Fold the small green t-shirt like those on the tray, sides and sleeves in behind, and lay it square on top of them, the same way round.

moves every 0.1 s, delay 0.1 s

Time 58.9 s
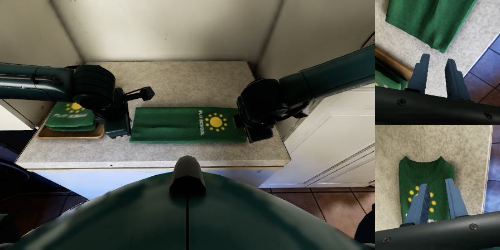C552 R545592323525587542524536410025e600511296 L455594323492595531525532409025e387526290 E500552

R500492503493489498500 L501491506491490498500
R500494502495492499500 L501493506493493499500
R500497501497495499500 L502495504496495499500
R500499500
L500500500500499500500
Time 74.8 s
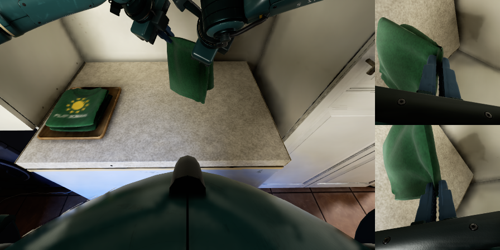C552 R512553361500564577541430558006e580493297 L485555381538572558542430558006e406524304 E500552

R503499513506491497500 L497498505506491496500
R502500513505491497500 L497499505505492497500
R502499512505492497500 L498499504505492497500
R502500510504493497500 L498500504504493497500
R501500509504494498500 L498500503504494498500
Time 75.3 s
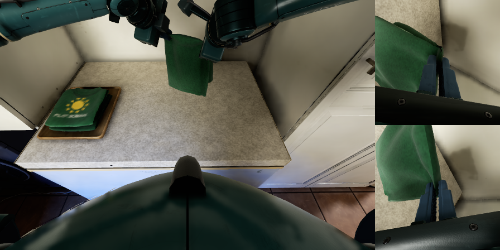C552 R513552369491556582527422556006e584495297 L484554384532563571527422557006e405524303 E500552

R501499508504495498500 L498500502504495498500
R501499507503496498500 L499500502503496498500
R501500506502497499500 L499499502502496498500
R501500505502497499500 L500499501502497499500
L500500501
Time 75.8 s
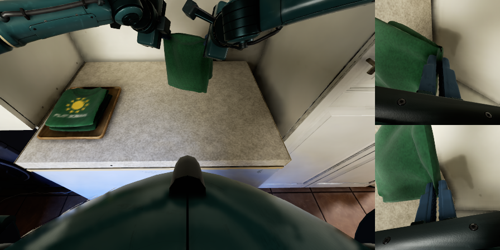C552 R514552373485552584520418554006e586497297 L483554385527558577519418554006e405525303 E500552

R500500501501499499500 L499500501501499500500
hold
hold
R500500500 L500500500
hold
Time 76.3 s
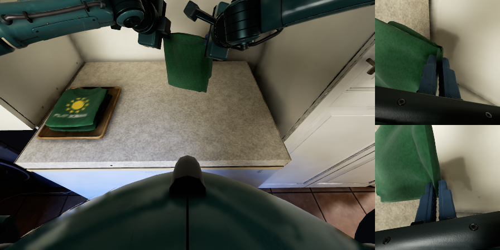C552 R514552374484551585517417553006e587497297 L483554386526556578519417553006e405526303 E500552

hold
hold
hold
hold
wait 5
B500502502
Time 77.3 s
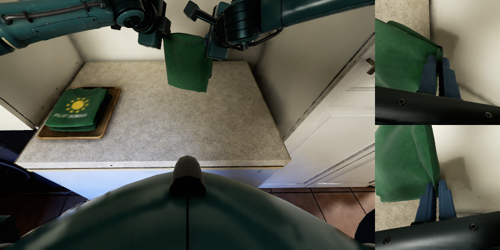C552 R514552374484551585518417553006e586497297 L483554386526556578519417553006e405526303 E500552

B501507506
B502512511
B502517515
B503522519
L500500499500500499500 B503526523
